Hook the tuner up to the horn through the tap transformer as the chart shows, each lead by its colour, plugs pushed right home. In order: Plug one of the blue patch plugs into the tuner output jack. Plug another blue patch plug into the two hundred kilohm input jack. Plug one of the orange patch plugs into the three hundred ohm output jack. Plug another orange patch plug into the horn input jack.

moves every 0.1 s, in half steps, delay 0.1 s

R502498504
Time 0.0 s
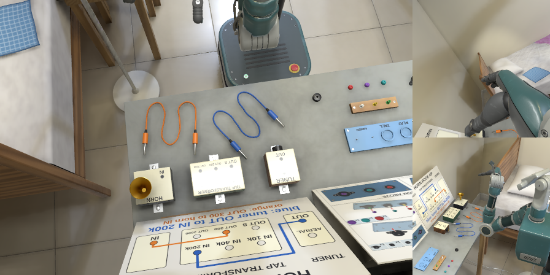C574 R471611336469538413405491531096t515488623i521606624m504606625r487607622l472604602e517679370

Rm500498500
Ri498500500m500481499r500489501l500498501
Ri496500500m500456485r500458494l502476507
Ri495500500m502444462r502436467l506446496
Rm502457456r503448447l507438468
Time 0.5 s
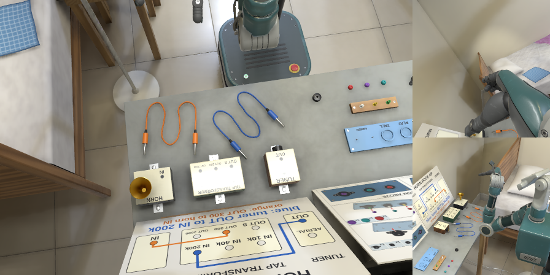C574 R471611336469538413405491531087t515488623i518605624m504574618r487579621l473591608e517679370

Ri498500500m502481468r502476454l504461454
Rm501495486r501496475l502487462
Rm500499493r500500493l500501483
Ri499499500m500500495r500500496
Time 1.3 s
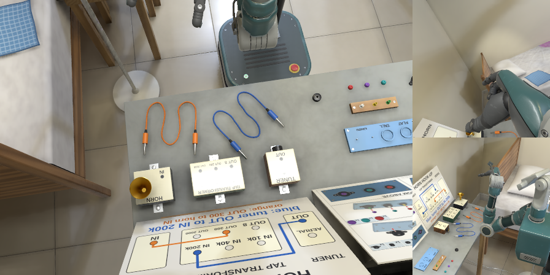C574 R472612333472541414404485524059t515496624i515596625m506544574r490540566l479539560e516680370

R525520462531464530500t500510494i500487486
R532526459538458535500t500512486i501488484e465520516
R537534457541454541500t500511484i501489489e459524521
R540542458540450545500t501510488i502490496e456526524
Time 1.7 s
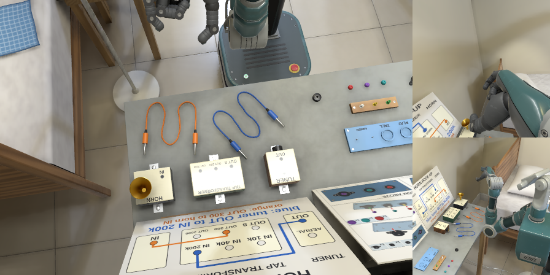C574 R478618325483557420409460491035t516511616i516578610m506544574r490540566l479539560e511683373

R543546463541448547500t501511494i501494499e442524527
R543550469540446550500t501510498i500495500e431520527
R543554474538444549500t500501499i500497499l500500499e437518531
R543556478537442547500t500501499i501495499m500500497r500501498l500500498
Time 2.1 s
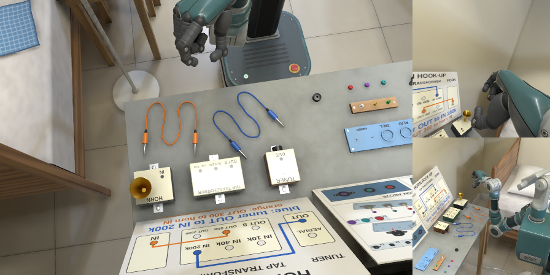C574 R487629317487574434440441446019t517523607i517570608m506544574r490540566l479539560e499688379

R544558485532440547500i500499500m501500500r500501500l500500499
R543560489530438548500t500502500m500500501e431508536
R541562493527436545500t500501500i500500501r500500501l500500501e425504538
R540564497524432542500t500503499i500497499m500500499r500500499l500500499
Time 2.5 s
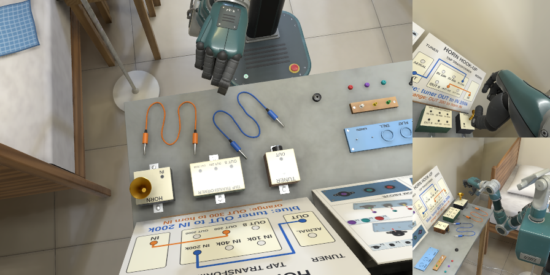C574 R496642314484583447493445416018t517523606i517568607m506544574r490541566l479539559e487691385

R544564500519428537500t501502500i500501500m500500499r500499500l500500501
R544560500516426535500i500501500m500500501
R545558502512424532500m500500501r500500501
R547558503509424529500
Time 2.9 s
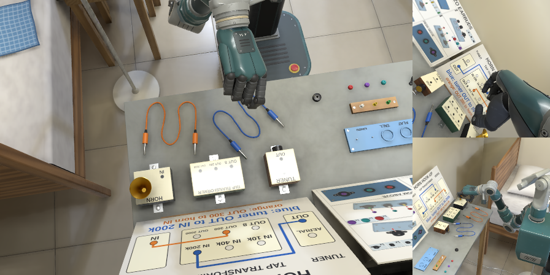C574 R505656313486586450551463422016t517525606i517568607m506544574r490540566l478539560e474690393

R548558504504422529500e468492517
R549556506503422527500e476490506
R547556512502422523500e481488502
R545556517499420522500e484486499
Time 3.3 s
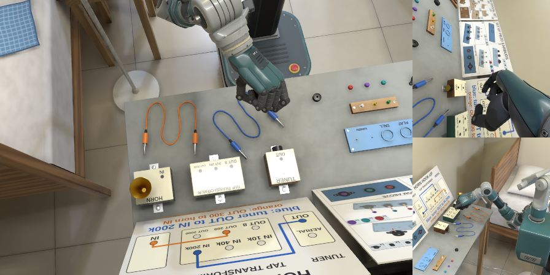C574 R515668314496585448591482463016t517525606i517568608m506544574r490540566l478539560e467688396

R543558522497418521500e489488494
R539558528497420517500e495490489
R532556532497424512500e500494491
R527552534495428509500e503496492
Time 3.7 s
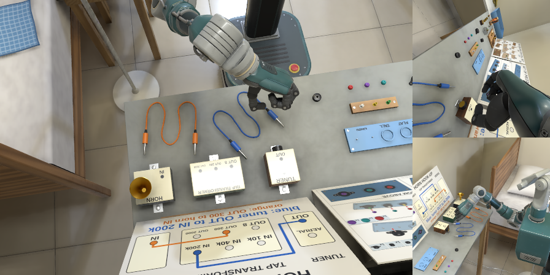C574 R525681319514585449598497521016t517525606i517568608m506544574r490540566l478539560e464686395

R519544533497436503500e503498492
R511536530498446501500e504498494
R506526524497458499500
R506518519498470496500
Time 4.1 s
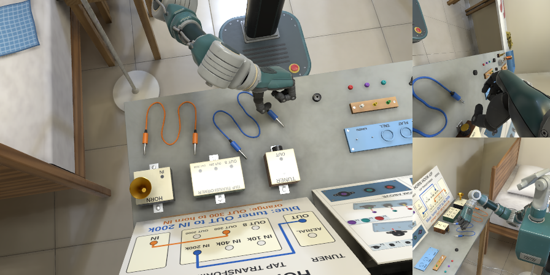C574 R529690325533584457579501562016t517525606i517568608m506544574r490540566l478539560e465685393

R504510514499482498500
hold
hold
hold
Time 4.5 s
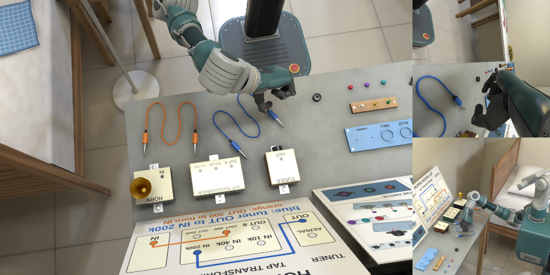C574 R529692327539583460571500570016t517525606i517568608m506544574r490540566l478539560e465685393

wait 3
R503498503
hold
hold
R501502502
R502520499
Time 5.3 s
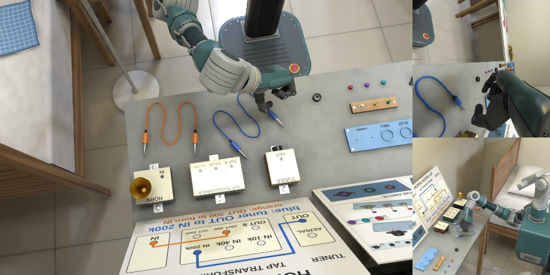C574 R530692327539583460572500570016t517525606i517568608m506544574r490540566l478539560e465685393

R500536496
R499540494
R499536494
R501522497
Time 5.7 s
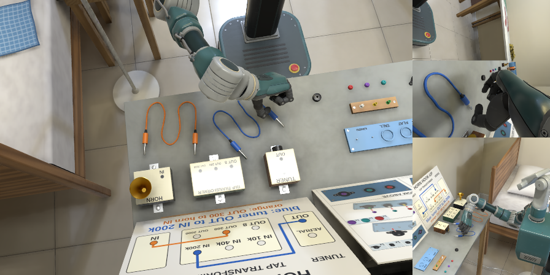C574 R529699326539583460572500570016t517525606i517568608m506544574r490540566l478539560e466687394

hold
R501498502500500500500
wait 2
R503512501500502500500
R503524501500504500500
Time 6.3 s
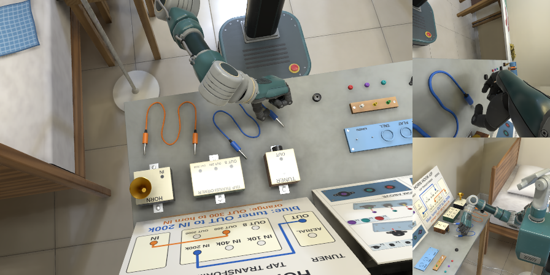C574 R529701325539583460572500570016t517525606i517568608m506544574r490540566l478539560e466687395

R503532501500506500500
R503534501
R503528501
R501518502
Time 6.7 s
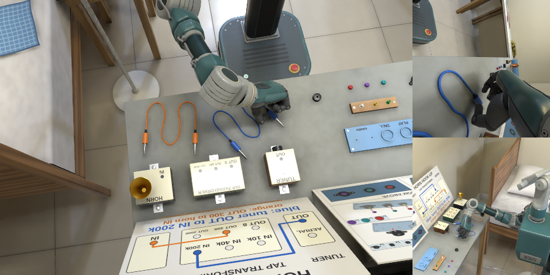C574 R530708325538583459574500567016t517525606i517568608m506544574r490540566l478539560e467689397

hold
hold
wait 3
R501502502
R501504502
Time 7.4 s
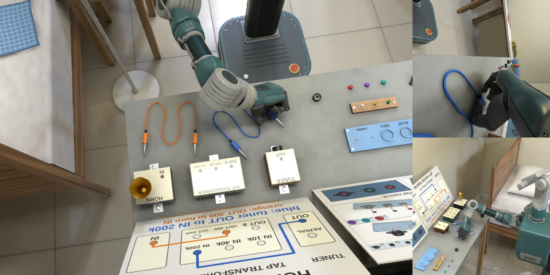C574 R530710325538583459574500568016t517525606i517568608m506544574r490540566l478539560e467690398

hold
hold
R505500502498504501500t500503500i500497500
R507498501498508501500t500505500i500495500
